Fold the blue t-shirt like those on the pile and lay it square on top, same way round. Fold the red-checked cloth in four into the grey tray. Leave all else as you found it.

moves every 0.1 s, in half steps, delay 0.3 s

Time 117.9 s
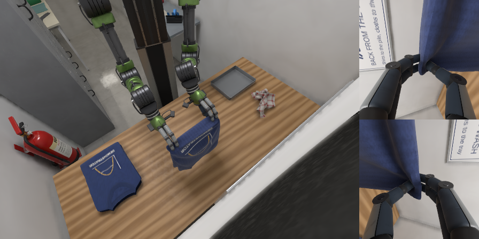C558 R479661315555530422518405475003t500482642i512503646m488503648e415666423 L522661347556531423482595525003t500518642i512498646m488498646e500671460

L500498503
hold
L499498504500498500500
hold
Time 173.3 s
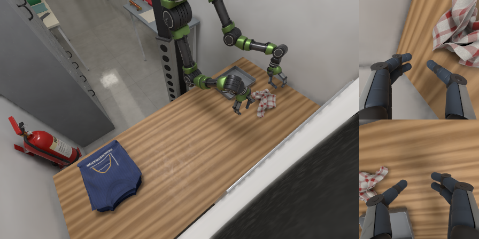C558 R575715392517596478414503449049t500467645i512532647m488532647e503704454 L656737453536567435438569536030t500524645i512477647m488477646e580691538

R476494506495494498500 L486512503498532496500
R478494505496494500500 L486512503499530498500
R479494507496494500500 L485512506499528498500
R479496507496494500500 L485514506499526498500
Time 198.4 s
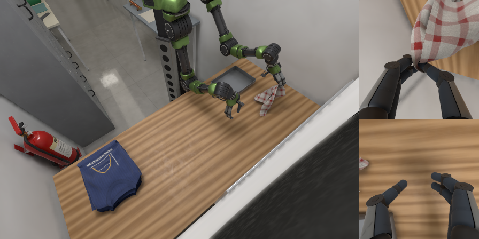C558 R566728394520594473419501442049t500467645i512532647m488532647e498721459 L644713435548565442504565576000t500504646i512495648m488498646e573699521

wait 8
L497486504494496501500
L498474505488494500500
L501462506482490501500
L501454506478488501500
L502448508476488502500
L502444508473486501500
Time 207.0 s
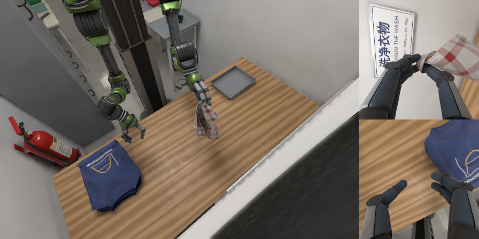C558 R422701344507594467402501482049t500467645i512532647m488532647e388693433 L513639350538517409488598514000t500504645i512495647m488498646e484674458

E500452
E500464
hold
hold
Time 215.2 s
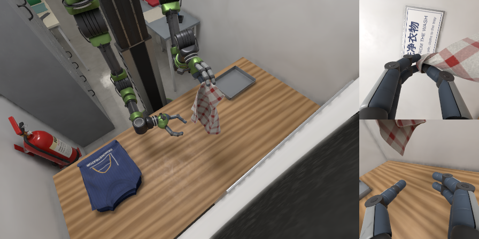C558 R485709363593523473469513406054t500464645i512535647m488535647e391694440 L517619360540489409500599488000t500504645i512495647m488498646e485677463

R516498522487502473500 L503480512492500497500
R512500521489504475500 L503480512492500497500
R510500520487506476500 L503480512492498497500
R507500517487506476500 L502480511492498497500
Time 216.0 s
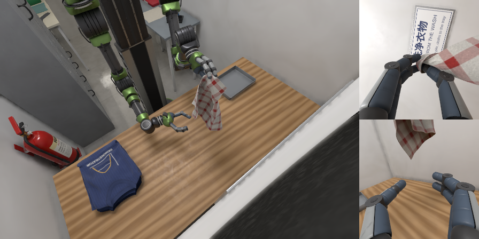C558 R491708369595489470470507405054t500464645i512535647m488535647e391695442 L518613363540481410504598481000t500504645i512495647m488498646e485678464

R498506513490510483500 L502482511
R496508512490512486500 L502484511494500498500
R496508512492512487500 L502484511494500498500
R493510513491512489500 L501484508494500498500
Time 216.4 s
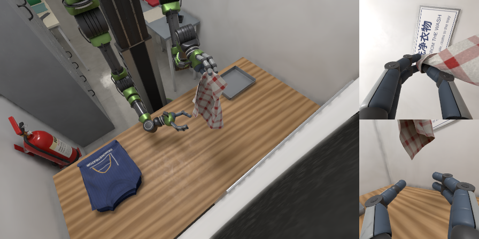C558 R492708371591476466467505406054t500464645i512535647m488535647e391695443 L519611364539477411506597477000t500504645i512495647m488498646e486678464

R495510511491512489500 L501486508494500498500
R493510510493512490500 L501486508495500497500
R493510510493510490500 L501486508495500497500
R493510510493510493500 L501486508495498497500
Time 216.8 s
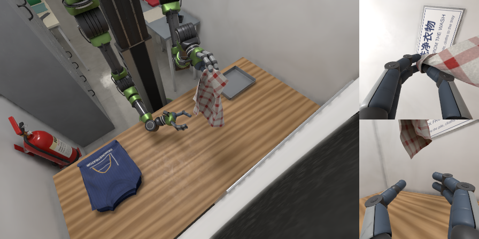C558 R491709373587467462461503408054t500464645i512535647m488535647e391695444 L519608365539474412507596474000t500504645i512495647m488498646e486678465

R494508508493510493500 L501488508
R494508508495510494500 L500490507496500499500
L500492507
hold
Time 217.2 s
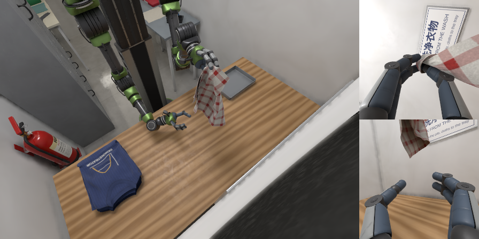C558 R490711374582461458455501411054t500464645i512535647m488535647e391695445 L520606366539471413509596472000t500504645i512495647m488498646e486678465

hold
hold
hold
hold
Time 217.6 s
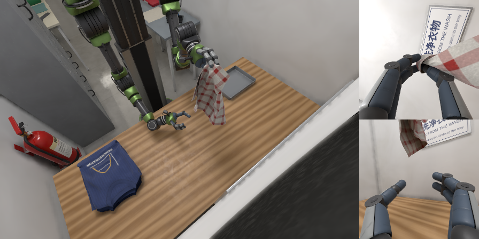C558 R489712375579458456451500413054t500464645i512535647m488535647e391695445 L520605367539469413509595470000t500504645i512495647m488498646e486678465

hold
R500498503
hold
hold
hold
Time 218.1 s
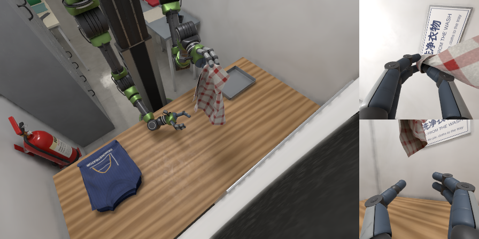C558 R489712375579458456451500413054t500464645i512535647m488535647e391695445 L520605367539469413509595470000t500504645i512495647m488498646e486678465

R495490497493502500500t500502500i500498500m500498500
R488480489487502498500t500506499i500496499m500496499
R483470483482502497500t500502500i500498500m500498500
R481464482480504498500t500508499i500494499m500494499
R481462482478504499500t500499501i500500501m500500501
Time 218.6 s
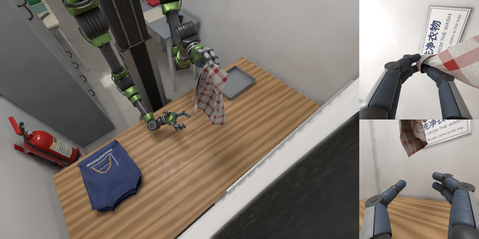C558 R489712375579457456451500413054t500464645i512535647m488535647e391695445 L520605367539469413509595470000t500504645i512495647m488498646e486678465

R481460482477504498500
R481458482475504497500
R482454480472506497500t500498500i500501500m500501500
R482454480472506497500
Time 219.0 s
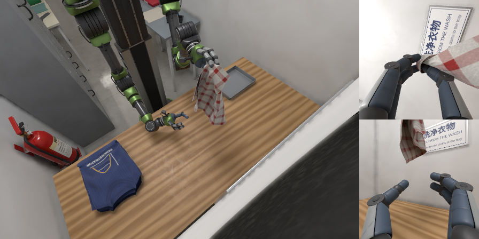C558 R487707372578452459450491414043t500470645i512530646m488530646e391695444 L520605367539469413509595470000t500504645i512495647m488498646e486678465

R482452480470506498500
R481450482468506497500
R483450483468506497500
R483448483468508497500
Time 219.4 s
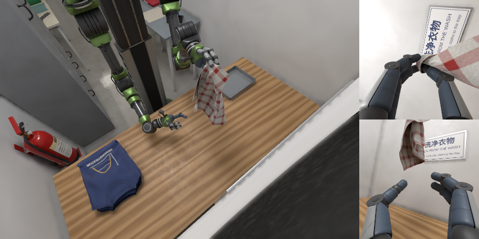C558 R484700368576446465447479418049t500466646i512532647m488532647e391695443 L520605367539469413509595470000t500504645i512495647m488498646e486678465

R486448482466508496500
R484446484465508497500
R484446484464508496500
R486444485462508498500
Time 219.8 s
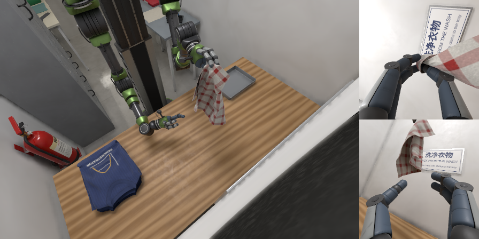C558 R481692365574439472444466425049t500466646i512532647m488532647e391695441 L520605367539469413509595470000t500504645i512495647m488498646e486678465

R486444485462508498500
R487446488462508498500
R487446488461508496500
R488446489461508496500
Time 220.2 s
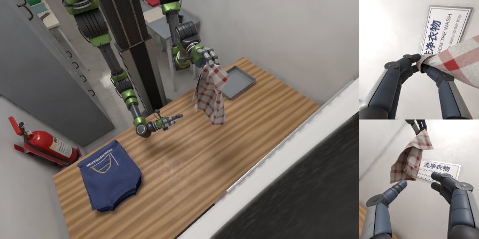C558 R478683362572433482440453436049t500466646i512532647m488532647e392694438 L520605367539469413509595470000t500504645i512495647m488498646e486678465

R488444489460508498500
R489446492460508498500
R489446492458510497500
R490450493458510497500
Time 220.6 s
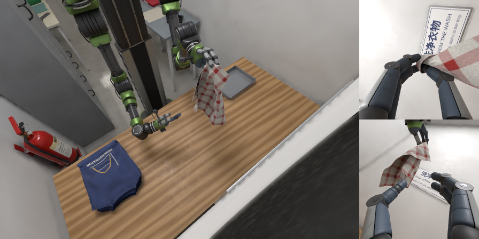C558 R476674360570429494436441450049t500466646i512532647m488532647e393693434 L520605367539469413509595470000t500504645i512495647m488498646e486678465

R492450494458510497500
R492450494457510499500
R492452494457510499500
R493454495457510499500
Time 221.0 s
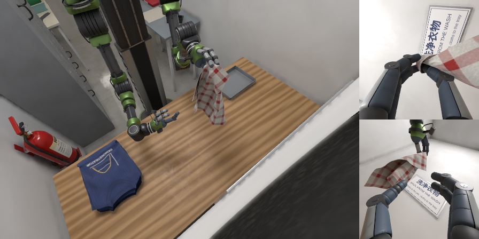C558 R474666358569428507433432468049t500466646i512532647m488532647e393692430 L520605367539469413509595470000t500504645i512495647m488498646e486678465

R496454495458510500500
R498456496458510500500
R496458495458510500500
R498460496458510500500
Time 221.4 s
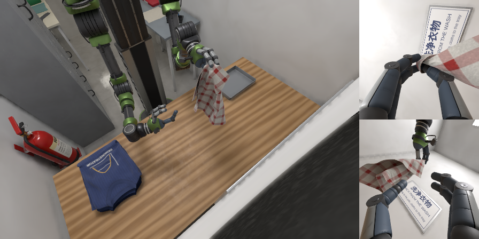C558 R473658357570431521432428489049t500466646i512532647m488532647e394691426 L520605367539469413509595470000t500504645i512495647m488498646e486678465

R498460496458510500500
R500462497458510500500
R500464497457510501500
R502466497459510503500
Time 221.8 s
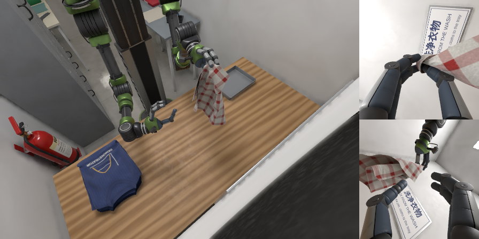C558 R473652356571437532432428510049t500466646i512532647m488532647e395689421 L520605367539469413509595470000t500504645i512495647m488498646e486678465

R503466495460510501500
R505466496460510501500
R505468496462510502500
R505470496462510502500
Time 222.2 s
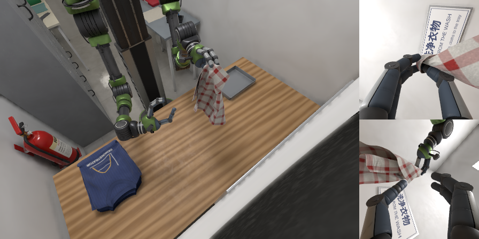C558 R473646355573447542433432531049t500466646i512532647m488532647e396688417 L520605367539469413509595470000t500504645i512495647m488498646e486678465

R505472496463510503500
R506472495463510503500
R508472496463510503500
R508474496466510503500
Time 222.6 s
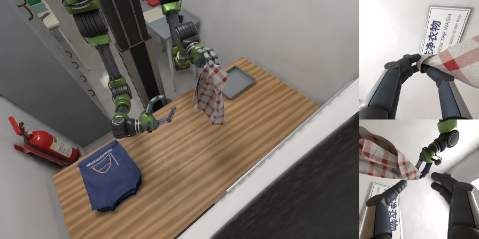C558 R474642354576458549436441549049t500466646i512532647m488532647e396686413 L520605367539469413509595470000t500504645i512495647m488498646e486678465

R510474497466510503500
R511476495469510502500
R511478495469508502500
R512478497470508503500
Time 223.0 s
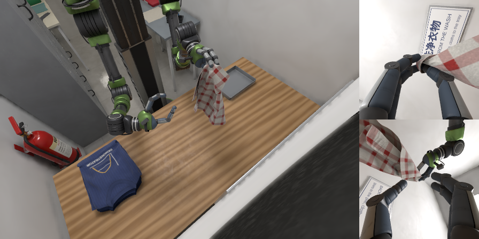C558 R475638353580470552440451564049t500466646i512532647m488532647e397684410 L520605367539469413509595470000t500504645i512495647m488498646e486678465

R512478497470508503500
R514480498472508505500
R514482498475508504500
R514482498476508503500
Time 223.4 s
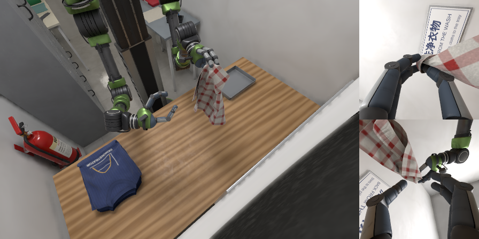C558 R477634352583480552444463574049t500466646i512532647m488532647e399682407 L520605367539469413509595470000t500504645i512495647m488498646e486678465

R513484499478508504500
R514484500479508502500
R514486500480506503500
R512488501
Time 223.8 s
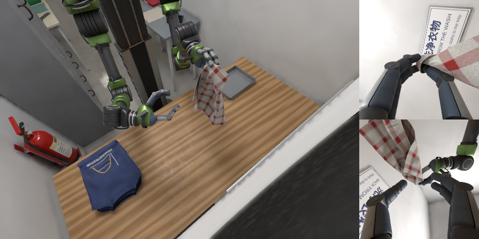C558 R479632351585490551448473581049t500466646i512532647m488532647e400681405 L520605367539469413509595470000t500504645i512495647m488498646e486678465

hold
hold
hold
hold
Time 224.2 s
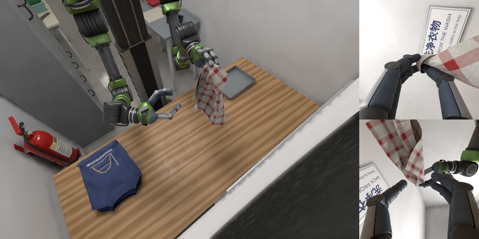C558 R481630350587497549452481586049t500466646i512532647m488532647e401680404 L520605367539469413509595470000t500504645i512495647m488498646e486678465

hold
hold
R501500506
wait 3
R506502495498496499500
R515508486500490497500
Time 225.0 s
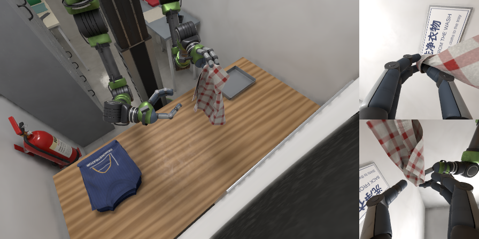C558 R482630350587497548452482586049t500466646i512532647m488532647e402680404 L520605367539469413509595470000t500504645i512495647m488498646e486678465

R523514477501484496500
R527516475500480493500
R529516477500478493500
R531516480500476493500
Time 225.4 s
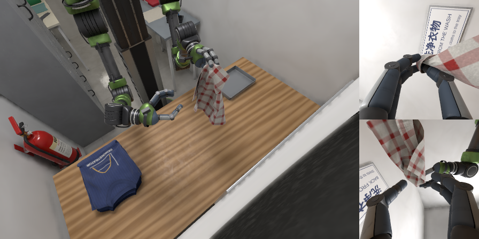C558 R483631349586496551449483584049t500466646i512532647m488532647e402679403 L520605367539469413509595470000t500504645i512495647m488498646e486678465

R531512488500474493500
R533510494499474492500
R533508502499472492500
R533506509500474493500
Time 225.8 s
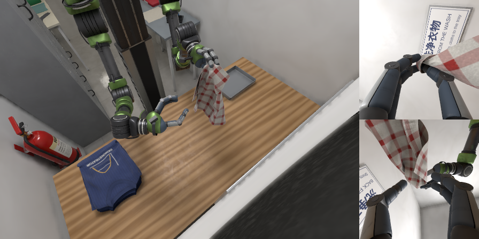C558 R488634345578493562438484577049t500466646i512532647m488532647e405674397 L520605367539469413509595470000t500504645i512495647m488498646e486678465

R530502517500478493500
R531498525501484496500
R532494538
R532492548
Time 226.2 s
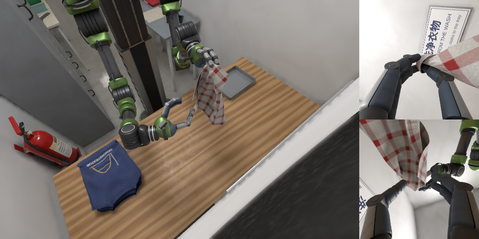C558 R493635345567489573426488566049t500466646i512532647m488532647e410668392 L520605367539469413509595470000t500504645i512495647m488498646e486678465

R530490554
R527490551
R519492536
hold
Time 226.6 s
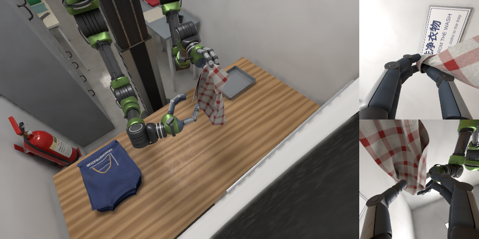C558 R498635350563488577422489562049t500466646i512532647m488532647e413667392 L520605367539469413509595470000t500504645i512495647m488498646e486678465

hold
R499498504
hold
hold
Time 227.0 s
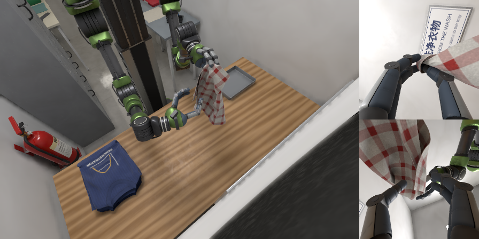C558 R501634356563488577422488562049t500466646i512532647m488532647e415669396 L520605367539469413509595470000t500504645i512495647m488498646e486678465

hold
hold
hold
hold
hold
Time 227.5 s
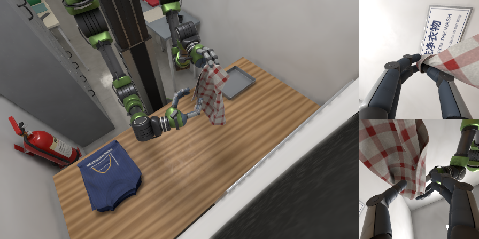C558 R501634356563488577422489562049t500466646i512532647m488532647e415669396 L520605367539469413509595470000t500504645i512495647m488498646e486678465

hold
hold
hold
hold
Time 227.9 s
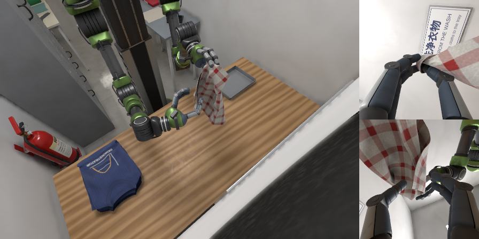C558 R501634356563488577422488562049t500466646i512532647m488532647e415669396 L520605367539469413509595470000t500504645i512495647m488498646e486678465

hold
hold
hold
hold
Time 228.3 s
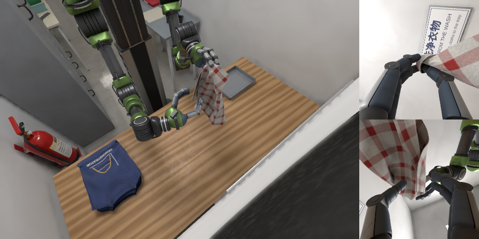C558 R501634356563488577422489562049t500466646i512532647m488532647e415669396 L520605367539469413509595470000t500504645i512495647m488498646e486678465

Rt500501500i500499500m500499500
Rt500505500i500495500m500495500
hold
Rt500505500i500495500m500495500
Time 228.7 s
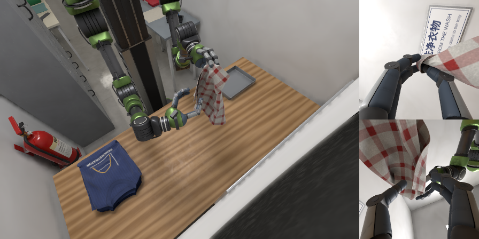C558 R501634356563488577422489562049t500466646i512532647m488532647e415669396 L520605367539469413509595470000t500504645i512495647m488498646e486678465

Rt500505500i500495500m500494500
Rt500505500i500495500m500494500
Rt500505500i500495500m500494500
Rt500505500i500495500m500494500
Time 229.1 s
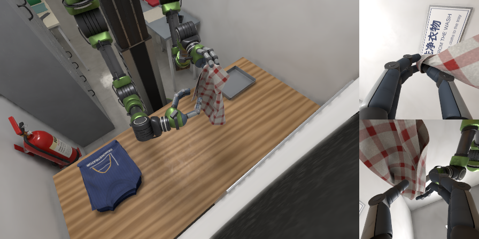C558 R501634356563488577422489562040t500471646i512528647m488528647e415669396 L520605367539469413509595470000t500504645i512495647m488498646e486678465

Rt500505500i500495500m500494500
Rt500505500i500495500m500494500
Rt500505500i500495500m500494500
Rt500505500i500495500m500494500
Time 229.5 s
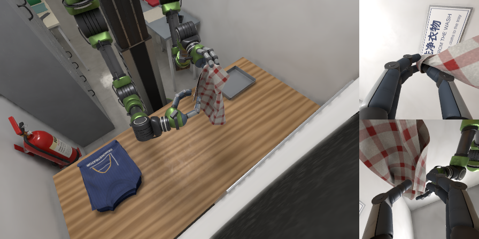C558 R501634356563488577422489562028t500477646i512522647m488521647e415669396 L520605367539469413509595470000t500504645i512495647m488498646e486678465

Rt500505500i500495500m500494500
Rt500505500i500495500m500494500
Rt500505500i500495500m500494500
Rt500505500i500494500m500494500
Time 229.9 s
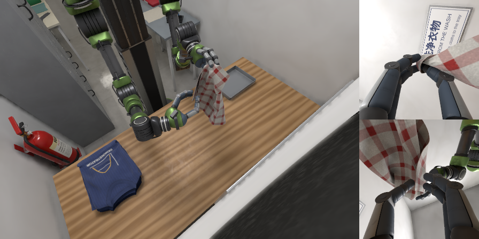C558 R501634356563488577422489562015t500483646i512516647m488514647e415669396 L520605367539469413509595470000t500504645i512495647m488498646e486678465

Rt500505500i500494500
Rt500505500i500494500m500494500
Rt500505500i500494500m500494500
Rt500506500i500494500
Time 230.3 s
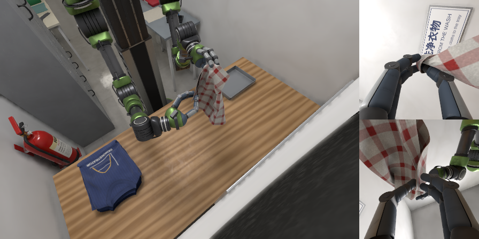C558 R501634356563488577422489562003t500489646i512511647m488507647e415669396 L520605367539469413509595470000t500504645i512495647m488498646e486678465

Rt500507499i500494499
Rt500511495i500492496m500490495
Rt500522488i500482491m500481490
Rt500531479i500475485m500474484
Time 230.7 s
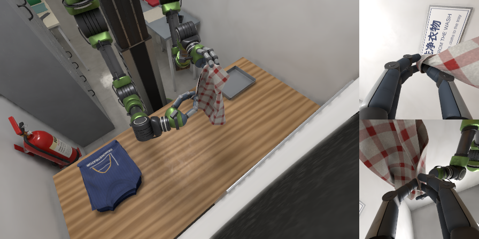C558 R501634356563488577422489562000t500492647i512505648m488504649e415669396 L520605367539469413509595470000t500504645i512495647m488498646e486678465

Rt500532479i500474485m500473484
hold
Rt500530480
hold
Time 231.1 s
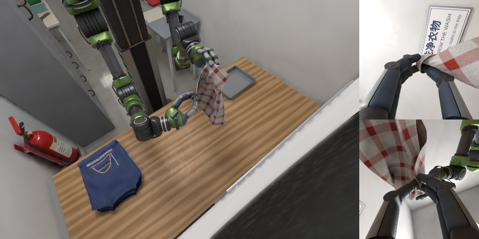C558 R501634356563488577422489562000t500494646i512504647m488503648e415669396 L520605367539469413509595470000t500504645i512495647m488498646e486678465

hold
hold
hold
hold
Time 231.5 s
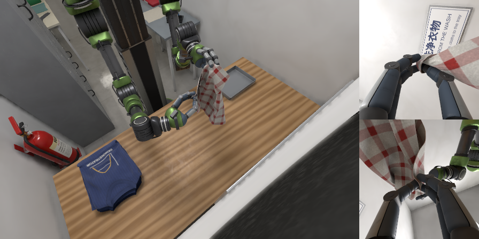C558 R501634356563488577422489562000t500495646i512503647m488503648e415669396 L520605367539469413509595470000t500504645i512495647m488498646e486678465

hold
hold
hold
R500496503505502503500 L500502503
